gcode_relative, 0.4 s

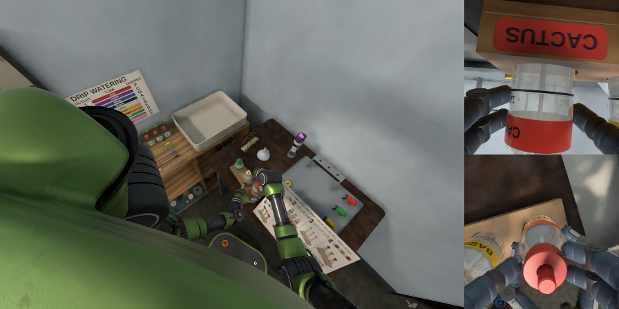R 465 85 142, 0 -4 -100, -61 -79 3, 35, tips 0 -26 145, 12 26 146, -12 26 146. L 457 87 73, 81 -41 -42, 46 89 0, 49, tips 0 32 145, 12 -33 147, -12 -34 146. Base. Camera 92 35 1043, 45 26 -86, 50 -87 0

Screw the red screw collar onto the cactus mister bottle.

T1 G91 G1 X-0.8 Y-0.1 Z-0.1 A0.1 B0.5 C42.8 S38.8
T1 M100 (thumb) 0.0 -1.8 0.0
T1 M100 (index) 0.0 1.1 0.0
T2 G91 G1 X0.0 Y0.0 Z0.0 A0.0 B0.0 C0.0 S34.2
